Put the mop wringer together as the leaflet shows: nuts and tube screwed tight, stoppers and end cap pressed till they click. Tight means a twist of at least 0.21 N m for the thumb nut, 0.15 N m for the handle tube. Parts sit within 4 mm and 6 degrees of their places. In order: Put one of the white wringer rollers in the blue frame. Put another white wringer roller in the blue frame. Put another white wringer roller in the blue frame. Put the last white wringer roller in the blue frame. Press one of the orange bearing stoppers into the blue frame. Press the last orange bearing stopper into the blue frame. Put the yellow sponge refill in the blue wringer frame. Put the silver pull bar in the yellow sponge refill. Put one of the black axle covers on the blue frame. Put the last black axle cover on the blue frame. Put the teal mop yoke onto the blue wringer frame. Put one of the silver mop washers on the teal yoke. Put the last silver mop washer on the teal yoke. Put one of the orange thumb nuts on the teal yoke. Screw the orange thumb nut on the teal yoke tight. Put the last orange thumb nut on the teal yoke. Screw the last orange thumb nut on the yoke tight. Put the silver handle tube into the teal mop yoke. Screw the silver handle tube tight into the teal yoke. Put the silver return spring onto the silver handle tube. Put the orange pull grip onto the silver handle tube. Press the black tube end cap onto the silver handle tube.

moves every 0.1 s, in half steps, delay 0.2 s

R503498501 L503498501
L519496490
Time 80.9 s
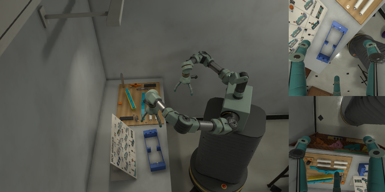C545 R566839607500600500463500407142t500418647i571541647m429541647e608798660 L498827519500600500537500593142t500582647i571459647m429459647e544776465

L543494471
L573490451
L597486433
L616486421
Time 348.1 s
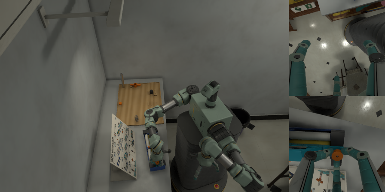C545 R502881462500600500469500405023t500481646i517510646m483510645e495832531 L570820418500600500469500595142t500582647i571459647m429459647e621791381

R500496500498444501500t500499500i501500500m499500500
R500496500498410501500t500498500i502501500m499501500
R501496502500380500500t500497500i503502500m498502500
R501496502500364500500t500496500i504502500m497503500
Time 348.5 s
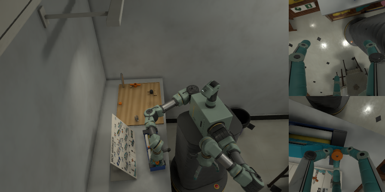C545 R502881462500600500495500400027t500479647i518511646m480509646e495830532 L570820418500600500469500595142t500582647i571459647m429459647e621791381

R502496503500356500500t500494500i504502500m496503500e497470499
R502498503498354501500t500496500
R502498503498354501500
R499498503498352501500t500499500m499501501
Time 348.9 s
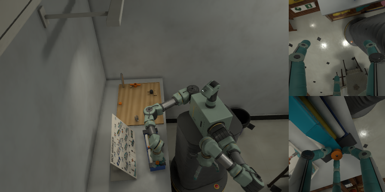C545 R503881462500600500569500428037t500473647i522513646m477513646e494824532 L570820418500600500469500595142t500582647i571459647m429459647e621790381

R499496503500352500500
R499496503500352500500
R502496503498352501500
R502498503498352501500
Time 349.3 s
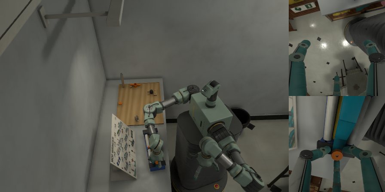C545 R502881462501600500600500506039t500472647i523514646m476514647e493818532 L570820418500600500469500595142t500582647i571459647m429459647e621790381

R502498503498352501500
R502498503498354501500e503480493
R501496502498354501500
R502496503501354502500
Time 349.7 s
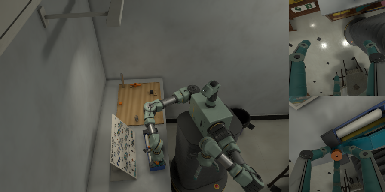C545 R502881462500600500568500573039t500472647i523514646m476514647e493814532 L570820418500600500469500595142t500582647i571459647m429459647e621790381

R501496502499352503500
R501498502498352501500
R502498503500352500500
R502496503500352500500
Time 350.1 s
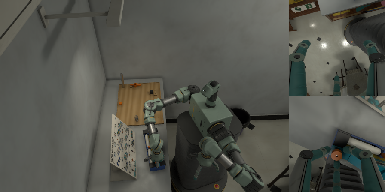C545 R502881462500600499479500598039t500472647i523514646m476514647e494808531 L570820418500600500469500595142t500582647i571459647m429459647e621790381

R501496502500352500500
R499496503498352501500e504490495
R499498503498352501500
R502498503498352501500t500504500i498498501m505498500
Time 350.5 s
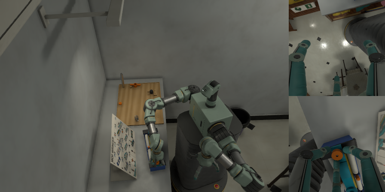C545 R503881462500600500418500557039t500472647i523514646m475513647e495805530 L570820418500600500469500595142t500582647i571459647m429459647e621790381

R499496503498352501500t500505500i497498501m505498500
R502498503500360500500t500505500i496498500m505497500
R501498502500400500500t500505500i495497500m505497500
Rt500502499i496498498m504498498
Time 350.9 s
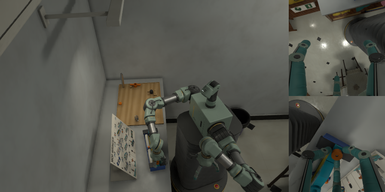C545 R502881462500600499407500465031t500477647i521512647m480512647e495802530 L570820418500600500469500595142t500582647i571459647m429459647e621791381

Rt500506497i491495496m509495496
Rt500511495i487492493m515493492
hold
Rt500508497i491494496m511496495
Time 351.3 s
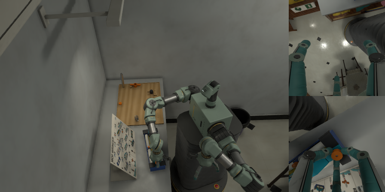C545 R502881462501600500417500444025t500479646i517510646m482509646e496802530 L570820418500600500469500595142t500582647i571459647m429459647e621791381

R501496502498524501500
R501496502500570500500
R501498502500610500500i489494495m512495495
R501498502500634500500t500509496i487494494m513494494
R501498502500642500500t500511496i486493493m514493493e497520499
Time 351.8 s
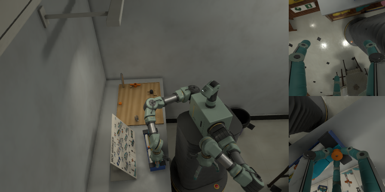C545 R502881462500600499410500456024t500480646i518509646m483509646e496802530 L570820418500600500469500595142t500582647i571459647m429459647e621791381

R501498502500646500500t500511495i485492492m515492492
R501498502500646500500
R501498502500646500500
R501498502500646500500
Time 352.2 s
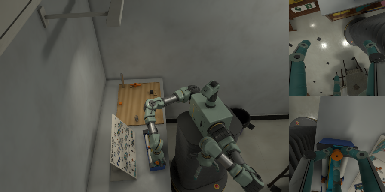C545 R503881462500600500410500543023t500480646i517510646m483509646e495805530 L570820418500600500469500595142t500582647i571459647m429459647e621791381

R499498503500646500500e497526502
R499498503499646498500
R499498503499646498500
R499498503500646500500
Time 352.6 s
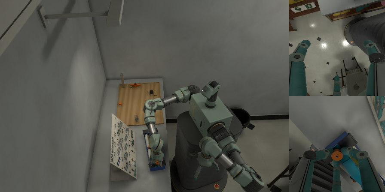C545 R503881462500600500473500596023t500481646i517510646m483509646e494809531 L570820418500600500469500595142t500582647i571459647m429459647e621791381

R502498503502646499500
R502498503502646499500t500509496i488493494m513494493e499534498
R502498503500644500500t500510496i486492493m515493493
R502498503500644500500t500507497i490495495m510496495
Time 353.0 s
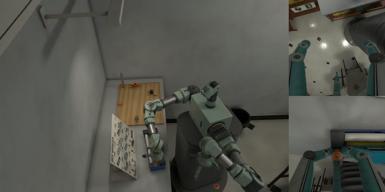C545 R502881462500600499546500589023t500481646i517510646m483509646e494812531 L570820418500600500469500595142t500582647i571459647m429459647e621791381

R502498503500644500500
R502498503499646498500t500508497i488496495m510493495
R502498503499646498500t500510496i485497494m510490494
R502498503499646498500t500510495i483500493m510486493
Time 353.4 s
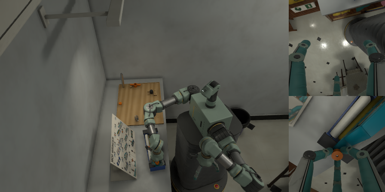C545 R502881462500600500599500515023t500480646i519506645m485513646e493818532 L569820418500600500469500595142t500582647i571459647m429459647e621791381

R502498503502646499500t500511495i481501493m510485492
R502498503502646499500i481502493m510484492e507542496
R503498501502646499500t500510496i481503494m509483493
R501498502500646500500i481504493m509481492
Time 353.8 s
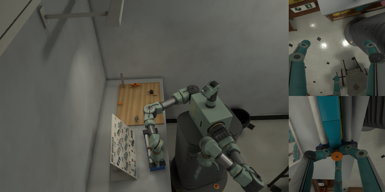C545 R502881462500600500577500436022t500481645i519504645m486514645e494824532 L569820418500600500469500595142t500582647i571459647m429459647e621791381

R501500502500648500500i480506493m508480492
R501500502500622500500
R501500502500578500500i480508493m506477492
hold
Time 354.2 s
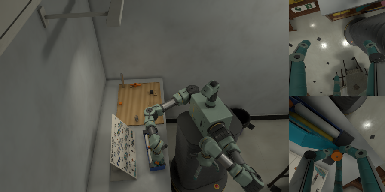C545 R502881462500600500504500400023t500481645i519503645m487516645e495830532 L570820418500600500469500595142t500582647i571459647m429459647e621791381

R499500503
Rt501511495i486502495
hold
Rt501509496i490501496m507484494
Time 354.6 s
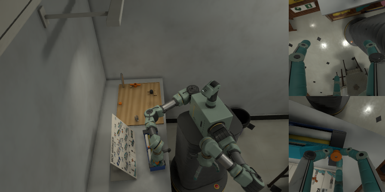C545 R503881462500600500481500402022t500480646i514509644m488516645e495831531 L570820418500600500469500595142t500582647i571459647m429459647e621791381

R498498504t500503499i496500499m502495499
Rt500499500i501500500m499500500
R498494504t500498500i502501500m497500500
R498490504t500497500i502502500m496500500
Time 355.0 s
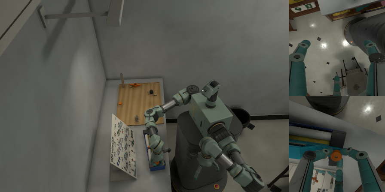C545 R503881462500600500480500402024t500479646i516509645m488518645e495831531 L570820418500600500469500595142t500582647i571459647m429459647e621790381

R499478503t500496500i502503500m495501500
R502462503t500493500i507505500m490501500
R502438503i508505501m491499501
R502418503i506503501m493497501
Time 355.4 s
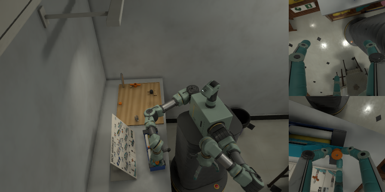C545 R502879462500600500479500402034t500474646i520512645m482519645e495829532 L569820418500600500469500595142t500582647i571459647m429459647e621790381

R501412502t500498501m496497501
R503418501
R504444502
R502470503
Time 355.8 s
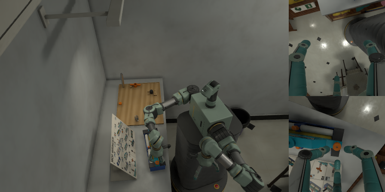C545 R502867462500600500480500402043t500470646i525515646m475516646e494822531 L570820418500600500469500595142t500582647i571459647m429459647e621791381

hold
hold
hold
hold
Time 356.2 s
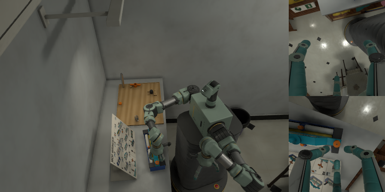C545 R502862462500600500480500402044t500470647i525515646m475515647e494817531 L569820418500600500469500595142t500582647i571459647m429459647e621791381

B499498500
B497490500
B493479500
B489467500
R502494513497500499500 B486457500
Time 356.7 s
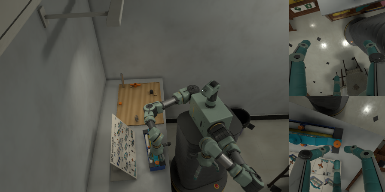C545 R502862463500600500480500402044t500470647i525515646m475515647e494817532 L570820418500600501469499595142t500582647i571459647m429459647e621790383

B484450500
B482444501
B480440501
B480438500
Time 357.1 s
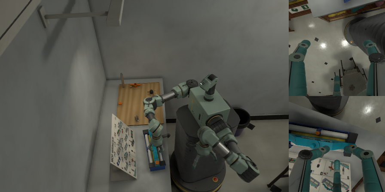C545 R502862486500600499480499402044t500470647i525515646m475515647e494817558 L570820442500600500469500595142t500582647i571459647m429459647e621790408

B480439500
B481441500
B482445500
B484452500
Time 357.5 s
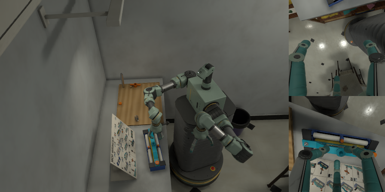C545 R503862513500600499480499402044t500470647i525515646m475515647e494817585 L570820469500600500469500595142t500582647i571459647m429459647e621790436

B487461500
B491470500
B494481500
hold
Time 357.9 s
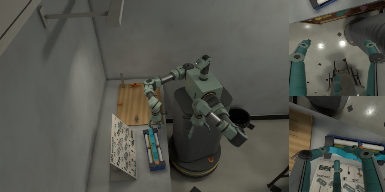C545 R503862534500600499480499402044t500470647i525515646m475515647e494817603 L570820490500600500469500595142t500582647i571459647m429459647e621791454

hold
hold
hold
hold
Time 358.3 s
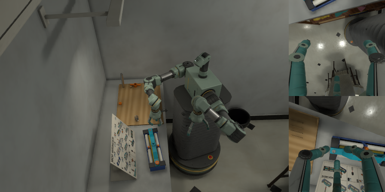C545 R503862536500600499480500402044t500470647i525515646m475515647e494817605 L570820493500600500469500595142t500582647i571459647m429459647e621791456

hold
hold
hold
hold
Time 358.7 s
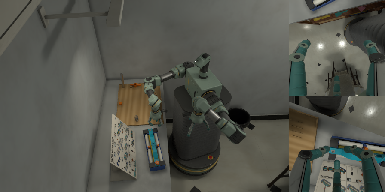C545 R503862537500600499480499402044t500470647i525515646m475515647e494817606 L570820493500600500469500595142t500582647i571459647m429459647e621790456

hold
hold
hold
R480502528500494500500
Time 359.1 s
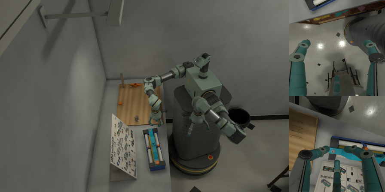C545 R503862536500600500480500402044t500470647i525515646m475515647e494817605 L570820492500600500469500595142t500582647i571459647m429459647e621791456

R456510553500488500500
R430516580500482500500
R414520595500478500500
R407522605500474500500
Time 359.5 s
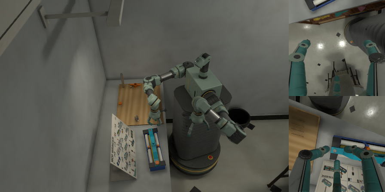C545 R498863541500600500484500401044t500470647i525515646m475515647e491818613 L570820492500600500469500595142t500582647i571459647m429459647e621790456

R403522610500470500500
R403522610500468500500
R401524611500466500500
R401524611501466502500
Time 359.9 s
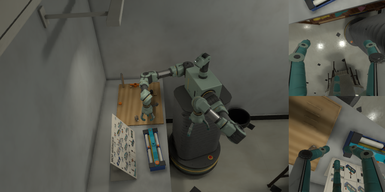C545 R483867559501600499500499400044t500470647i525515646m475515647e486819631 L570820493500600500469500595142t500582647i571459647m429459647e621791456

R401524611501466502500
R403522610501466502500
R401522611500464500500
R403522610500464500500
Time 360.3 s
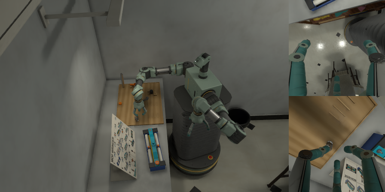C545 R468871575500600500517500401044t500470647i525515646m475515647e485818643 L570820493500600500469500595142t500582647i571459647m429459647e622791456

R401522611500464500500
R403524610499466503500
R402524613499468503500
R404524612501470502500
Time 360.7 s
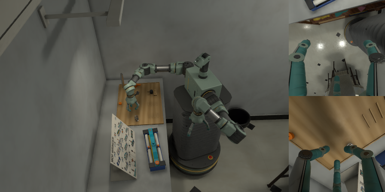C545 R451875593501600500537499407044t500470647i525515646m475515647e485818655 L570820493500600500469500595142t500582647i571459647m429459647e622791456

R406524608501472502500
R414524598501476502500
R423526587501480502500
R441530570501486502500
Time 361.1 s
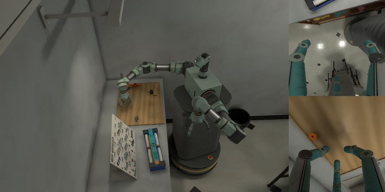C545 R434880612501600500553500415044t500470647i525515646m475515647e485818660 L570820493500600500469500595142t500582647i571459647m429459647e622791456

R458532549
R477522530
R491510516
hold
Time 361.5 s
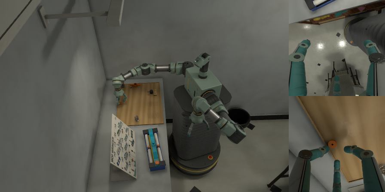C545 R422885624500600500561500421044t500470647i525515646m475515647e485820656 L570820493500600500469500595142t500582647i571459647m429459647e622791456

hold
hold
hold
hold
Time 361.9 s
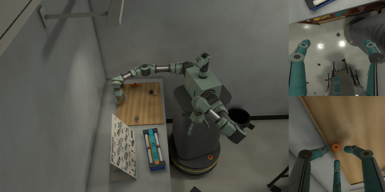C545 R421887626500600500561500421044t500470647i525515646m475515647e485821656 L570820493500600500469500595142t500582647i571459647m429459647e622791456

R503498501
R504498499
hold
R504498499
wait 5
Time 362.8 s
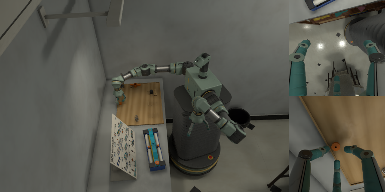C545 R421887626500600500561500421044t500470647i525515646m475515647e485821655 L570820493500600500469500595142t500582647i571459647m429459647e622791456

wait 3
R503520508497474499500
R501542512497450499500
R502554513497450499500
R501548509498466501500t500505500i497498500m503498500
R503532505t500511500i491494500m509494500
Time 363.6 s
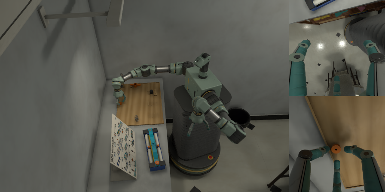C545 R421892627500600499576499435044t500470647i525515646m475515647e485824655 L570820493500600500469500595142t500582647i571459647m429459647e622791456

Rt500504499i496497499m505497499
Rt500509497i490494496m511493496
Rt500514494i485491492m516491492
Rt500514495i485492493m515491493
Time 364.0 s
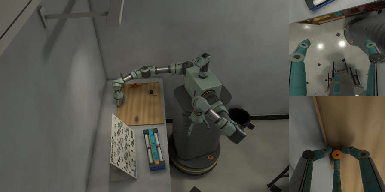C545 R420895627499600499580500440030t500476646i520511646m481511646e485826655 L570820493500600500469500595142t500582647i571459647m429459647e622791456

hold
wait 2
R504498502
R504492502
R504482502
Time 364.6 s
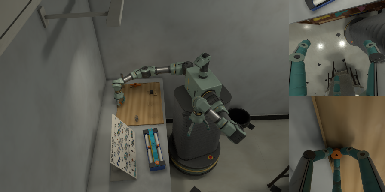C545 R421896627500600499580500440023t500480645i517509644m484510645e485826655 L570820493500600500469500595142t500582647i571459647m429459647e622791456

R504472502
R504460502
R504452502
R504448502
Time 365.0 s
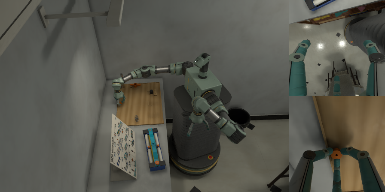C545 R421894627500600499580499440023t500480645i517510644m483510645e485825655 L570820493500600500469500595142t500582647i571459647m429459647e622791456

R504450502
R503462501
hold
hold
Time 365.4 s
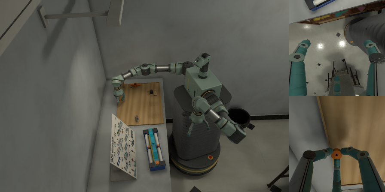C545 R421886627500600499580500440023t500480645i517510644m483510645e485821657 L570820493500600500469500595142t500582647i571459647m429459647e622791456

R504496502
hold
hold
R517494486500480500500
R529492468500458500500i487494494m514492492
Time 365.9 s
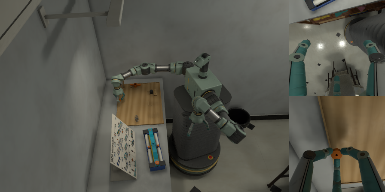C545 R421884627500600499580499440023t500480645i517510644m483510645e485819657 L570820493500600500469500595142t500582647i571459647m429459647e622791456

R543488450500438500500
R551486440500426500500
R559484430500416500500
R563482425500408500500e498490489
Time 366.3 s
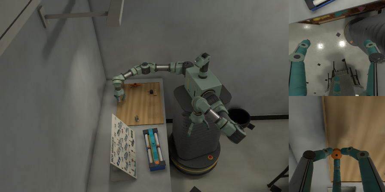C545 R425883621500600499592500461023t500480645i517510645m484510645e485818659 L570820493500600500469500595142t500582647i571459647m429459647e622791456

R565480424500400500500e497490485
R566482422500394500500
R565482421500388500500
R565482421500384500500
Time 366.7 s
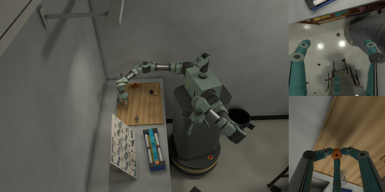C545 R435881609500600500599500515023t500480645i517510645m484510645e485815658 L570820493500600500469500595142t500582647i571459647m429459647e622791456

R566482422498380501500
R566482422498378501500
R565482424500376500500
R563482422500374500500
